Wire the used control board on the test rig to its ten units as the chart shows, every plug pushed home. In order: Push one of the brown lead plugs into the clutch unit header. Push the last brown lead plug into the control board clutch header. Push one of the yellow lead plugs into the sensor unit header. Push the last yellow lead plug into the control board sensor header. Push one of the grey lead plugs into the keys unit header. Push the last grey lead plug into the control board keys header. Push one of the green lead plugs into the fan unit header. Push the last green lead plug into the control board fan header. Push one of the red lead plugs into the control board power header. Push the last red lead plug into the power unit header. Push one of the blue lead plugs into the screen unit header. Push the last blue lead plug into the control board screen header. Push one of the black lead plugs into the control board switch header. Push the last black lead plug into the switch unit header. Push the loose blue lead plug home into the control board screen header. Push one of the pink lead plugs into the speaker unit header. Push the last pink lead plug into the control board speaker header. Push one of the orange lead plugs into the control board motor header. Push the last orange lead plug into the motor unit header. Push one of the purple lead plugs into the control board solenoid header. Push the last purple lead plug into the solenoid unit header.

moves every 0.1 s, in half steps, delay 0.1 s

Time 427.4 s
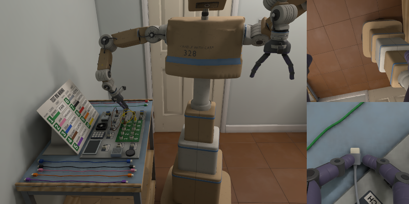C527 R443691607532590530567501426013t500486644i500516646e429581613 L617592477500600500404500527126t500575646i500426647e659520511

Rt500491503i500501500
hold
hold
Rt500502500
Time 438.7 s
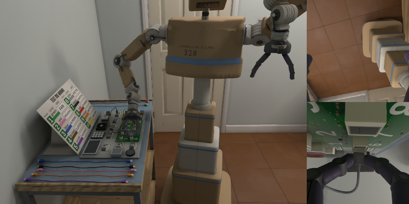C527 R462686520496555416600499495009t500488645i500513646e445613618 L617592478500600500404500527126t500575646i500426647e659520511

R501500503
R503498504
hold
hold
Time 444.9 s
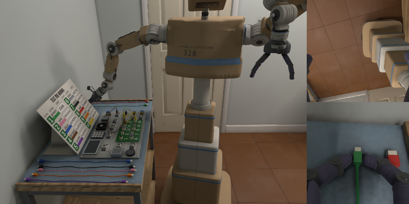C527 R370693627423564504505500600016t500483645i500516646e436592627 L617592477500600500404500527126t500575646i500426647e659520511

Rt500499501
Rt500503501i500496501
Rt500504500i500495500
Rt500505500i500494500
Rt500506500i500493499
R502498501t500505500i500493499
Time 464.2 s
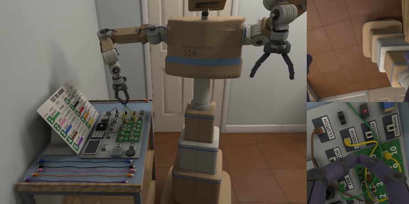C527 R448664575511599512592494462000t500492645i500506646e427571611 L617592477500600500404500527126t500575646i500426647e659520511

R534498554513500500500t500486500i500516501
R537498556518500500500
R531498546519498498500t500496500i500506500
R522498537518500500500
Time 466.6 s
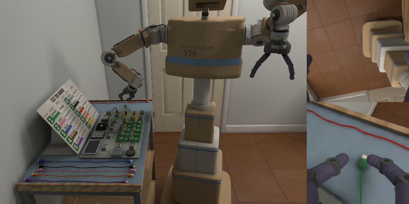C527 R443682621458576550589524538024t500479646i500520647e435595576 L617592477500600500404500527126t500575646i500426647e659520511

R501500503
hold
Rt500501500i500498500
R500502500502512501500t500503499i500495498
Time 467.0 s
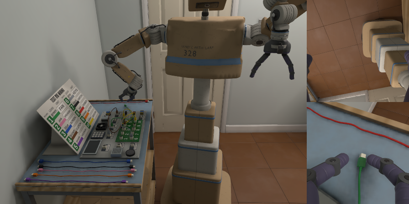C527 R443683622458576549589524538024t500479646i500520647e435595577 L617592477500600500404500527126t500575646i500426647e659520511

R498508499505530498500t500510497i500485495e482480536
R496512498506544496500t500504499i500493498e475474557
R496512500504548495500t500508497i500488496
R494514499504546495500t500495502i500508503
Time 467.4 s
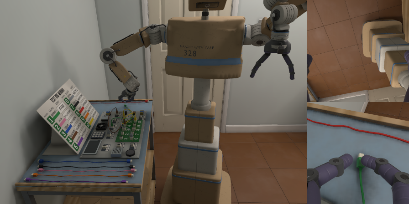C527 R443685621469575558595522522008t500486644i500510644e432592583 L617592477500600500404500527126t500575646i500426647e659520511

R495516497503542495500
R497518496502528496500e497500514
R500520500e503512508
R503516504500502500500
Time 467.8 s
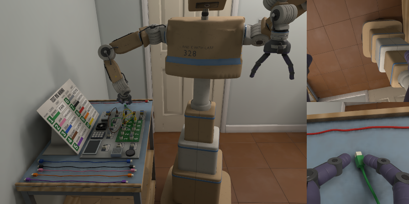C527 R442689621489574566598519494018t500482646i500516646e430590588 L617592477500600500404500527126t500575646i500426647e659520511

R504512502
R502506501
hold
hold
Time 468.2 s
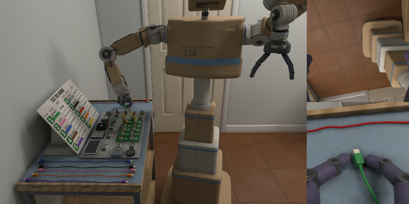C527 R442692621490574567598519494020t500481646i500518646e431592587 L617592477500600500404500527126t500575646i500426647e659520511

Rt500505500i500495500
hold
Rt500505500
Rt500505500i500495500
Rt500501500i500499500
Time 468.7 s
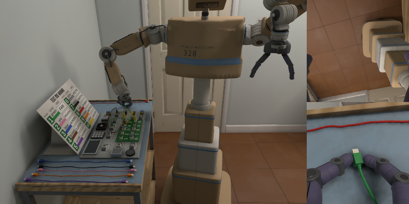C527 R442692621490574566598519494012t500486646i500514647e431592587 L617592477500600500404500527126t500575646i500426647e659520511

Rt500511495i500484493
Rt500520489i500470483
Ri500472485
Rt500513494i500481491
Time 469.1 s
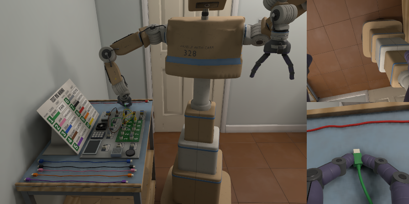C527 R442692621490574566598519494007t500488646i500511645e431592587 L617592477500600500404500527126t500575646i500426647e659520511

Rt500513494
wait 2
R501494503
R502476501
R503454499
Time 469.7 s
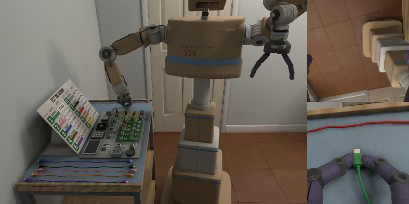C527 R442691621490574567598519494006t500488645i500511645e431592588 L617592477500600500404500527126t500575646i500426647e659520511

R503430499501500498500
R503418495499500497500t500517492i500477489
R503418484497500496500t500520489i500473485
R502422474496500498500t500523488i500469482e490448511
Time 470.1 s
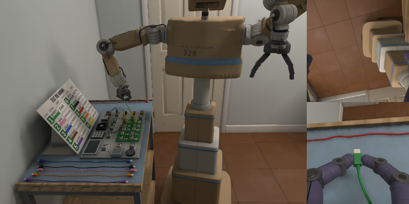C527 R442677620491575565598517493006t500488645i500511645e428584594 L617592477500600500404500527126t500575646i500426647e659520511

R503430462492498498500t500525485i500465478e492438489
R506448429481496497500t500528483i500462474e495446482
R508466397470496497500t500529482i500461473e497458488
R510482380462496497500e499472497
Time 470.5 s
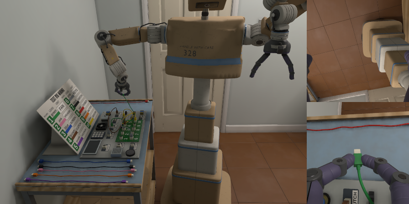C527 R443665608491582557599515494005t500489645i500511645e426572596 L617592477500600500404500527126t500575646i500426647e659520511

R509490373453494497500e500482509
R510494376446492496500
R510496376442494496500
R509496377441494498500
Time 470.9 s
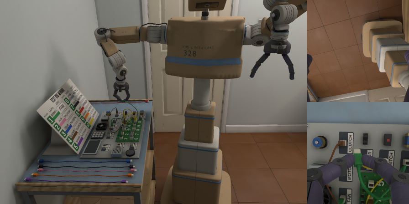C527 R444664581492596525599510494005t500489645i500511645e426568598 L617592477500600500404500527126t500575646i500426647e659520511

R508496375438494499500
R510496376439496497500
R510498376439496497500
R507498377441496498500
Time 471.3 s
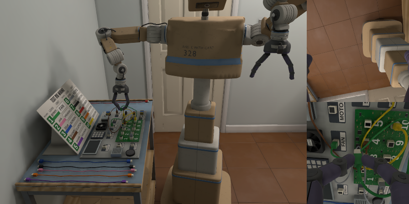C527 R446664554494599484600505494005t500489645i500511645e426569605 L617592477500600500404500527126t500575646i500426647e659520511

R506500378445498498500
R506510392454500498500e502518479
R506524410462498497500e501526467
R506544438470498498500e502534463
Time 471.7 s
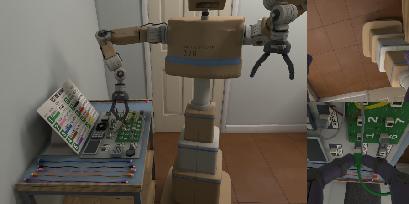C527 R447666528496588452600502494005t500489645i500511645e426572603 L617592477500600500404500527126t500575646i500426647e659520511

R502552463478500500500e504538464
R502550487487500500500e505536476
R501538498i500460471e505530485
R501520503
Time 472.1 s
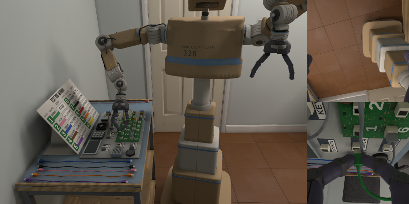C527 R447676521497581442600500495005t500489645i500511645e427579597 L617592477500600500404500527126t500575646i500426647e659520511

Rt500526485i500463476
R504500502t500521489i500470483
Rt500515493i500478489
R501498503498500499500t500513494i500481491
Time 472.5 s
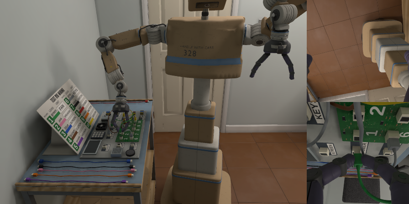C527 R448678521497581441600500495005t500489645i500511645e427581596 L617592477500600500404500527126t500575646i500426647e659520511

R499500502499498493500
R498504504500494487500
R497506501500494487500
R498508504500494491500
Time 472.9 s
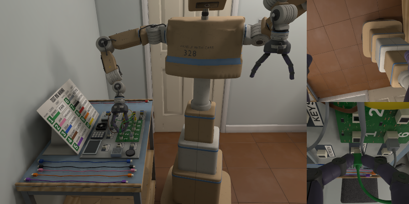C527 R447679521503580441600494497006t500488645i500511645e427581596 L617592477500600500404500527126t500575646i500426647e659520511

R501508503
R501508503501500498500
R504508502
R502510501
